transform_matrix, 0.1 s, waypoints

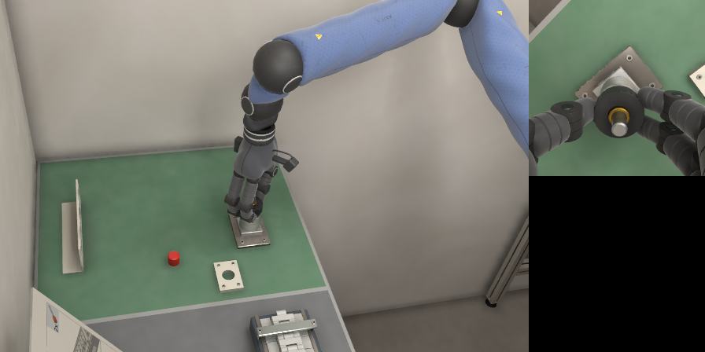R 715 -350 83, -1 0 -100, 26 97 0, 36, tips 0 -30 176, 15 28 178, -15 29 178. Base. Camera 522 580 1007, 14 -73 -66, -96 -26 9
matrix: -0.965 0.260 -0.014 0.715 0.260 0.966 0.000 -0.350 0.013 -0.004 -1.000 0.083; gripper: 0.036; thumb: 0.000 -0.030 0.176; index: 0.015 0.028 0.178; middle: -0.015 0.029 0.178
base: 0.000 0.000 0.000

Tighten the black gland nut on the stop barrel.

matrix: -0.660 0.751 -0.010 0.715 0.751 0.660 0.001 -0.349 0.008 -0.007 -1.000 0.084; gripper: 0.021; thumb: 0.000 -0.004 0.166; index: 0.015 0.009 0.171; middle: -0.015 0.008 0.171
base: 0.000 0.000 -0.001
